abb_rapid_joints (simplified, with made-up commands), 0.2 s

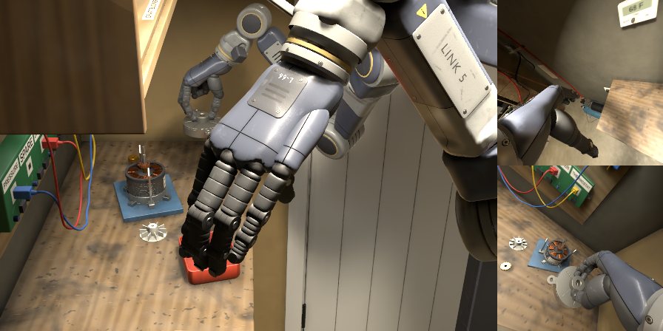R joints 96 41 -32 107 42 -102 -11, 298 -560 1041, 0 0 -100, 87 -49 0, 23, tips 15 28 124, 24 65 126, 6 66 125, -10 42 56, -22 42 51. L joints 23 104 -28 51 33 -109 27, 626 278 1353, 4 -8 -100, -93 -36 -1, 96, tips 15 12 123, 21 -106 124, 4 -106 125, -13 -107 122, -28 -104 102. Torso joints 632. Base. Camera 851 722 1678, -40 -78 -48, -89 46 0
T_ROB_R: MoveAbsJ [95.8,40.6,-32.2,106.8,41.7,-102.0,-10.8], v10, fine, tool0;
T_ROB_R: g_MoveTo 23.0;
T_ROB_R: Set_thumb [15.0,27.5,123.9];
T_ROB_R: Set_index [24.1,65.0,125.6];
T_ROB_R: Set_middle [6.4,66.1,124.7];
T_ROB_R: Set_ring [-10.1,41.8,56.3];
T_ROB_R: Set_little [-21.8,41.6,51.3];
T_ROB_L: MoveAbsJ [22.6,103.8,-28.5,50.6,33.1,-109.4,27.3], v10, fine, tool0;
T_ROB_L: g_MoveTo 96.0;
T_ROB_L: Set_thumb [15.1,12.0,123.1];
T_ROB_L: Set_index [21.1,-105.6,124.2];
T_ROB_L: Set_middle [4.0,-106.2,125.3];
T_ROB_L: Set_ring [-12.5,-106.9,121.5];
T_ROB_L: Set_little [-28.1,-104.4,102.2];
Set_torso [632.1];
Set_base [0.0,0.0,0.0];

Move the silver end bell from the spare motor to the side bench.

T_ROB_R: MoveAbsJ [94.2,30.6,-27.6,106.4,35.3,-98.6,-20.1], v300, fine, tool0;
T_ROB_R: g_MoveTo 8.5;
T_ROB_R: Set_thumb [18.0,54.3,114.0];
T_ROB_R: Set_index [21.7,49.2,119.8];
T_ROB_R: Set_middle [6.0,54.2,119.7];
T_ROB_R: Set_ring [-10.5,41.5,56.7];
T_ROB_R: Set_little [-21.3,41.1,51.9];
T_ROB_L: MoveAbsJ [22.5,103.7,-28.5,50.6,33.0,-109.2,27.3], v10, fine, tool0;
Set_torso [633.0];
